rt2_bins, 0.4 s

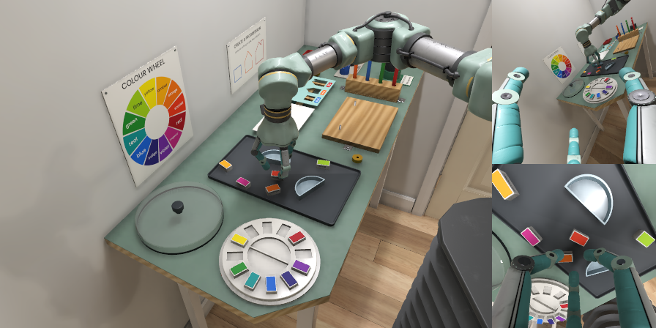R 429 -435 869, 0 0 -100, -97 23 0, 37, tips 0 -27 146, 23 13 146, -23 13 146. L 425 106 1051, 23 -97 -7, -97 -22 -4, 142, tips 0 82 147, 71 -41 147, -71 -41 147. Base. Camera 476 229 1460, 4 -75 -66, -100 0 -6

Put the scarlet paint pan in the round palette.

0 129 119 125 129 129 130 189 128 128 128 128 128 128 128 128 128 128 128 128 128 128 128 0 128 128 128 128 128 128 128 128 128 128 128 128
